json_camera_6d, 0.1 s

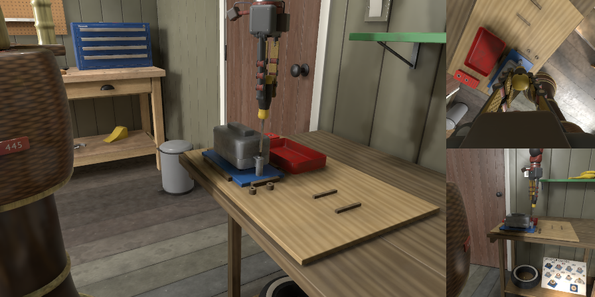R 95 -138 751, 0 94 35, -42 32 -85, 31. Base. Camera 377, 0 -94 -34
{"arm": {"position": [0.095, -0.138, 0.751], "rotation": [0.910, 0.145, -0.390, -0.416, 0.320, -0.851], "gripper": 0.031}, "base": [0.000, 0.000, 0.000]}

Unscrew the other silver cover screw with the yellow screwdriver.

{"arm": {"position": [0.096, -0.136, 0.753], "rotation": [0.996, -0.035, 0.083, 0.090, 0.343, -0.935], "gripper": 0.021}, "base": [0.000, 0.000, 0.000]}
